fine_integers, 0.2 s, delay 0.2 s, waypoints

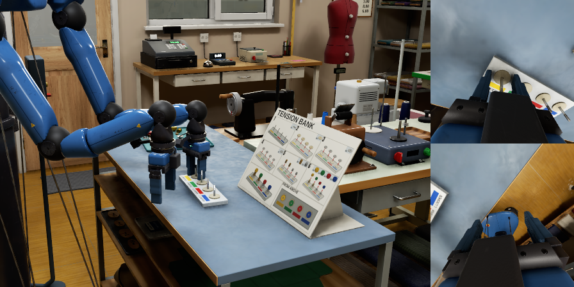R 556 -139 102, 0 0 -100, 0 -100 0, 94. L 536 218 28, 0 0 -100, 83 -55 0, 46. Base. Camera 1058 -1392 652, -26 92 -29, 96 27 1
55557,-13934,10217,31414,-1,-10,9400,53565,21752,2848,-27665,-14872,21,4649,0,0,0

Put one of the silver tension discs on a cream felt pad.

55564,-13949,10312,31412,-8,-3,9400,53565,21752,4348,-27741,-14753,9,4649,-3,3,-4
